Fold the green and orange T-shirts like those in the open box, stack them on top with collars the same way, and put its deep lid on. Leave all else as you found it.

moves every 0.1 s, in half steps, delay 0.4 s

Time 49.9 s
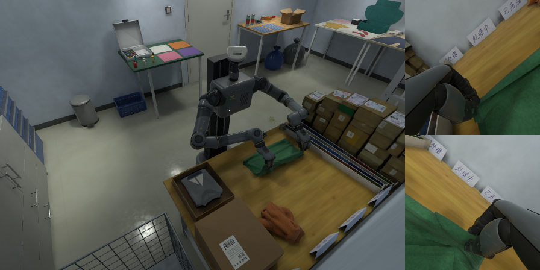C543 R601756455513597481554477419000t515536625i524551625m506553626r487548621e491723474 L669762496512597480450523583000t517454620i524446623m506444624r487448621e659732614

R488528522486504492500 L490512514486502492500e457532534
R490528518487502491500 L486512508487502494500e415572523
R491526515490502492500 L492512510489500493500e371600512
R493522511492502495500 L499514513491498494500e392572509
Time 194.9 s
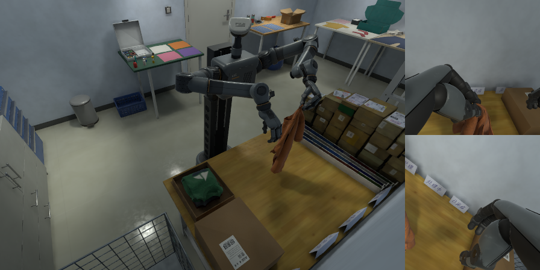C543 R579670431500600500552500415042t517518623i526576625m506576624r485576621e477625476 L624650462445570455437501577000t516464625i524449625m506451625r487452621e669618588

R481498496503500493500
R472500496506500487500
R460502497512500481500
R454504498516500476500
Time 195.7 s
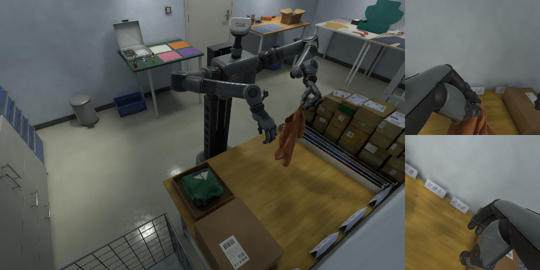C543 R572669429509599505552500415042t517518623i526576625m506576624r485576621e469625481 L624651462445570455437501577000t516464625i524449625m506451625r487452621e669618588

R491510508518494477500
R491510508518494477500
R492512505518494477500
R493514507518494477500
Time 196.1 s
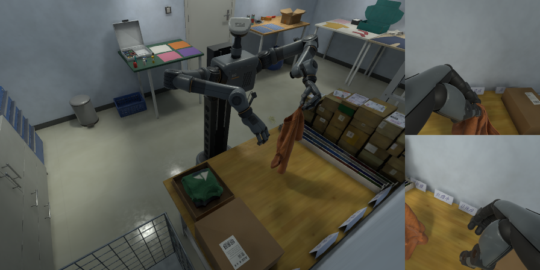C543 R566671430528594519554501416042t517518623i526576625m506576624r485576621e460626488 L624650462445570455437501577000t516464625i524449625m506451625r487452621e669618588

R494514509518494477500
R495514508518494477500
R497516507518494477500
R498518508518494477500
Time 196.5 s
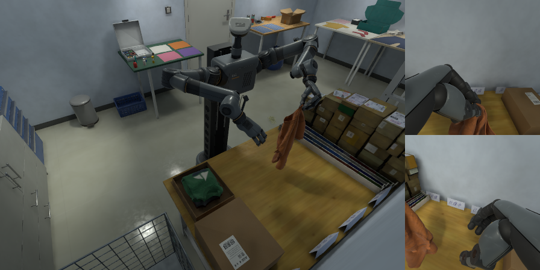C543 R565673432543584533558502419042t517518623i526576625m506576624r485576621e457626491 L624650462445570455437501577000t516464625i524449625m506451625r487452621e669618588

R500518507518494477500
R503518508517494478500
R504514507513496480500e504520488
R503512505510496486500e496532493
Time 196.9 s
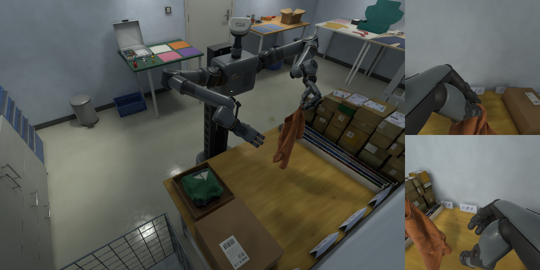C543 R564676434555570546562503422042t517518623i526576625m506576624r485576621e457628491 L624650462445570455437501577000t516464625i524449625m506451625r487452621e669618588

R503512505510496489500e493546493
R502510503509498487500e493550493
R502512503511498484500e492554495
R505516504513496483500e497556492
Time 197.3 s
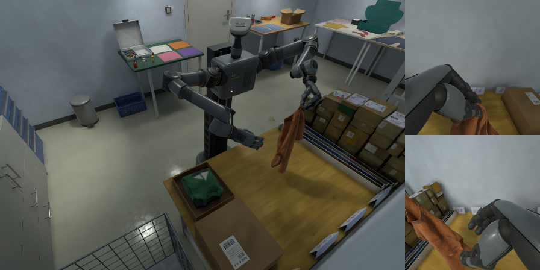C543 R565679436563554556566502425042t517518623i526576625m506576624r485576621e458631488 L624651462445570455437501577000t516464625i524449625m506451625r487452621e669618588

R505514504510496486500e499552494
R504508502508498490500e500536496
R501504502e499520498
Re501506497
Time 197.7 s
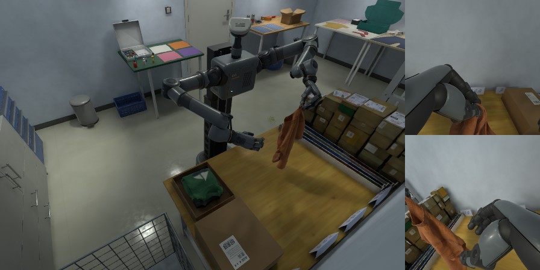C543 R566681437566543561568501426042t517518623i526576625m506576624r485576621e456641487 L624650462445570455437501577000t516464625i524449625m506451625r487452621e668618588

R501500502
hold
hold
hold
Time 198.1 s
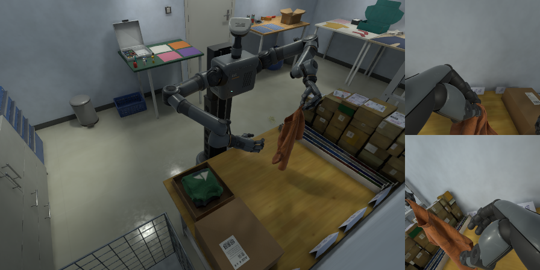C543 R566683438568534565569500428042t517518623i526576625m506576624r485576621e456649486 L624650462445570455437501577000t516464625i524449625m506451625r487452621e669618588

hold
hold
hold
hold
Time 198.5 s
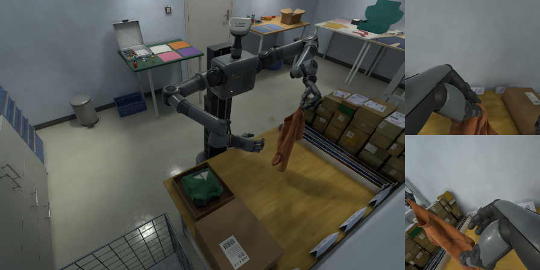C543 R567683438568534565569500428042t517518623i526576625m506576624r485576621e456649486 L624650462445570455437501577000t516464625i524449625m506451625r487452621e668618588

hold
hold
hold
hold
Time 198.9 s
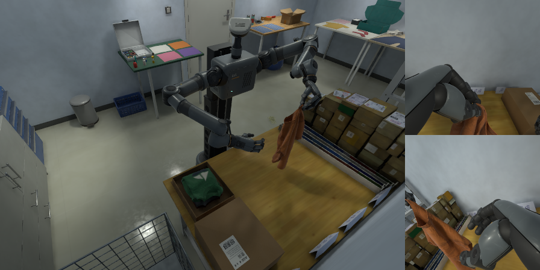C543 R566683438568534565569500428042t517518623i526576625m506576624r485576621e456649486 L624650462445570455437501577000t516464625i524449625m506451625r487452621e668618588

hold
hold
hold
hold
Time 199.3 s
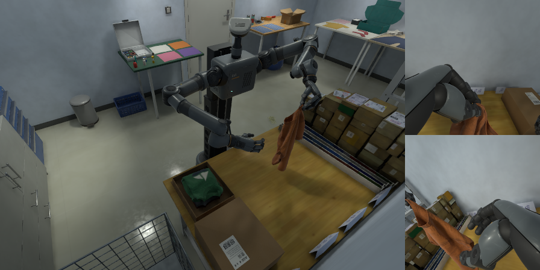C543 R567683438568534565569500428042t517518623i526576625m506576624r485576621e456649486 L624650462445570455437501577000t516464625i524449625m506451625r487452621e668618588

hold
hold
hold
hold
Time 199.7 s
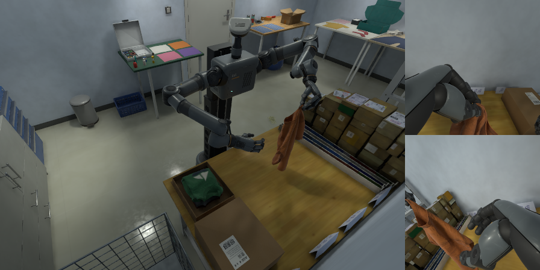C543 R567683438568534565569500428042t517518623i526576625m506576624r485576621e456649486 L624650462445570455437501577000t516464625i524449625m506451625r487452621e668618588

hold
hold
hold
hold
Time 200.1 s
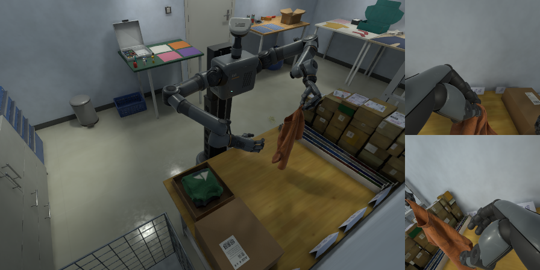C543 R567683438568534565569500428042t517518623i526576625m506576624r485576621e456649486 L624650462445570455437501577000t516464625i524449625m506451625r487452621e668618588

hold
hold
hold
hold
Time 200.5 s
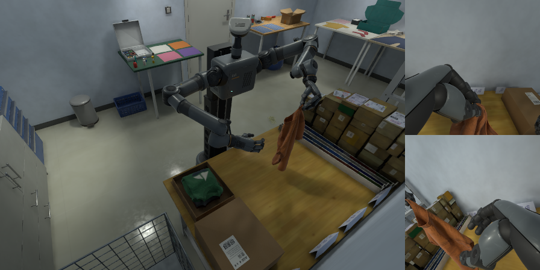C543 R567683438568534565569500428042t517518623i526576625m506576624r485576621e456649486 L624650462445570455437501577000t516464625i524449625m506451625r487452621e668618588

hold
hold
hold
R505502497502502499500t500497500i500502500m500502500r500503500 L499500494500496500500
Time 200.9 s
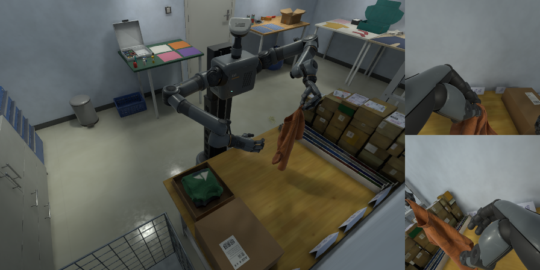C543 R567683438568534565569500428042t517518623i526576625m506576624r485576621e456649486 L624650462445570455437501577000t516464625i524449625m506451625r487452621e668618588

R510504494501504497500 L496500486500492500500
R516506488502506496500e504528495 L492500476500490500500e500500486
R521506485504508495500i500501500e506538494 L489498471500486500500e492496465
R524506482504510495500e507540496 L490498469500484500500
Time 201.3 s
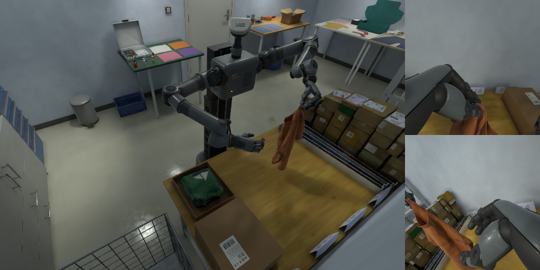C543 R567683438568534565569500427042t517518623i526576625m506576624r485576621e456649486 L624650462445570454436501577000t516464625i524449625m506451625r487452621e668618588

R524506482502510496500e510536494 L488498470500486500500
R523508483504510495500e512532493 L489500471500486500500
R523506483503508493500e510536496 L489498471500484500500
R523506483501510494500e511538498 L491498470500484500500
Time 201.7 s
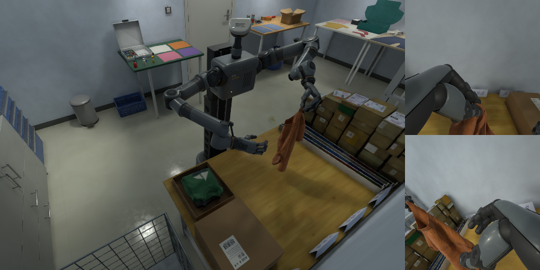C543 R571684435572531562565500424046t516515623i526578625m506578624r485578621e457654485 L622650456450570450430500571000t516464625i524449625m506451625r487452621e668617583

R523508483504510495500e512534497 L491500470500486500500
R523508483504510495500e514532496 L489500471499486498500
R523506483504510495500e516530495 L489498471499484498500
R523506483504510495500e517532497 L489498471500484500500
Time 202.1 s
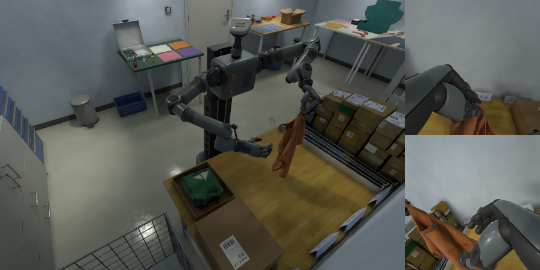C543 R576686431577526558560499420047t516515623i526578625m506578624r485578621e460662484 L620650449455571445422500563000t516464625i524449625m506451625r487452621e665616574

R523506483502510496500e516522495 L489498471500486500500
R522508486502508496500e515514493 L490500473500488500500
R519506488502506496500e514506492 L492500476500488500500
R514502492502506496500e510504494 L494498483500490500500
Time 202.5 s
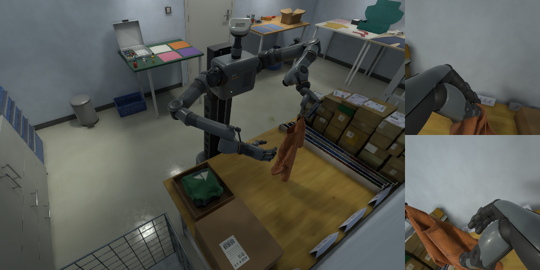C543 R582687427582522553554500416047t516515623i526578625m506578624r485578621e463670483 L619650443462571440416500554000t516464625i524449625m506451625r487452621e662616565

R508502495 L495498489498494501500
hold
R502500499
hold
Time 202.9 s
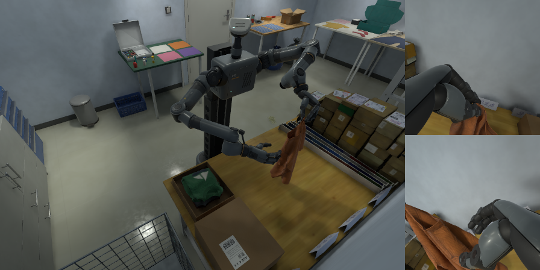C543 R586688424585518549549500413047t516515623i526578625m506578624r485578621e466674482 L617650437468571437411500546000t516463625i524449625m506451625r487452621e657615557

hold
L500500500
hold
hold
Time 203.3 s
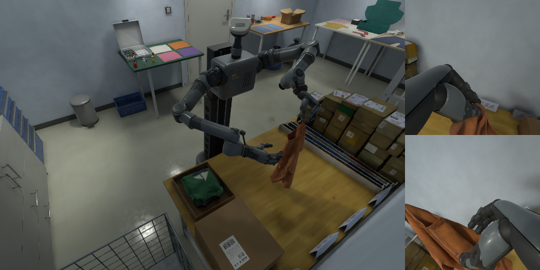C543 R587689423586518548548500412047t516515623i526578625m506578624r485578621e467674481 L616650436469570436410500544000t516463625i524449625m506451625r487452621e656615556

hold
hold
hold
hold
